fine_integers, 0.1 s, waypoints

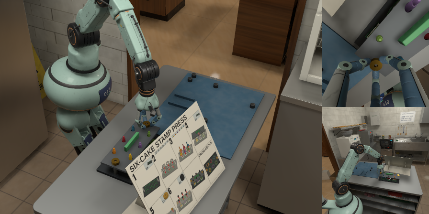R 406 -321 80, 0 -1 -100, -100 -9 0, 24, tips 0 -20 146, 21 7 146, -15 10 145. Base. Camera 859 -1611 1211, -23 76 -61, 95 30 2
40645,-32147,7953,23110,-21176,69,2424,0,-2042,14604,2142,667,14625,-1456,971,14542,0,0,0

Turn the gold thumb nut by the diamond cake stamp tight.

40778,-32101,9895,23039,-21254,69,3773,0,-2870,14617,2609,1340,14636,-2397,1421,14573,26,45,-5
